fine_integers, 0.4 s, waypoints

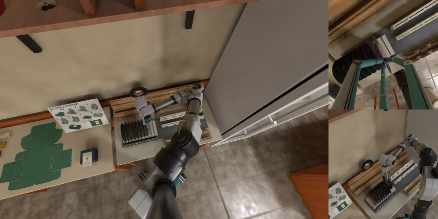R 370 -252 241, -4 -1 -100, -99 10 4, 0, tips 0 -4 198, 5 5 199, -4 2 198. Base. Head -49 64. Camera 15 -56 1270, 29 -32 -90, -75 -66 0
36979,-25218,24063,20870,-22960,-359,0,0,-375,19842,546,460,19946,-450,237,19845,0,0,0,-8500,11208

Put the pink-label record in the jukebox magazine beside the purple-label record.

37084,-24995,23441,21528,-22093,-362,2504,0,1355,19072,-1922,-1078,18653,1850,-1007,18638,12,16,1,-8478,11205
